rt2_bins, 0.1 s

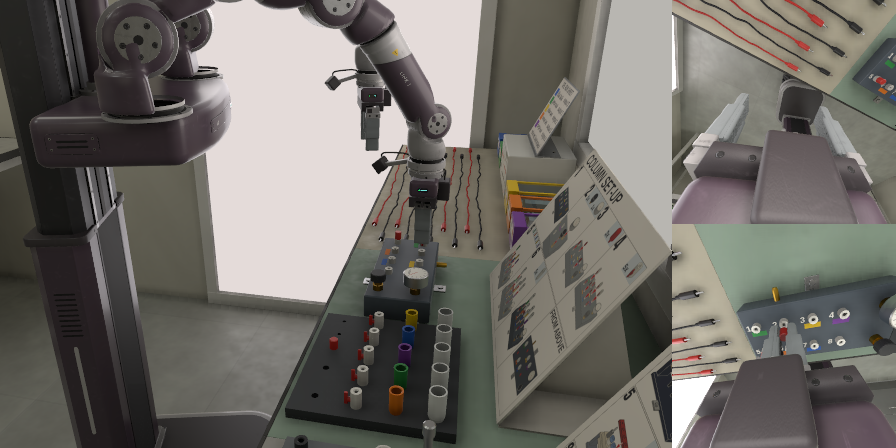R 515 -64 864, 0 0 -100, -28 -96 -1, 11. L 444 220 983, 0 0 -100, 0 -100 0, 94. Base. Camera 294 -1039 1297, 5 92 -38, 100 -6 -1

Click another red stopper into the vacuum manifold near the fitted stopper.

0 128 128 124 128 128 128 254 128 128 128 128 128 128 0 128 128 128
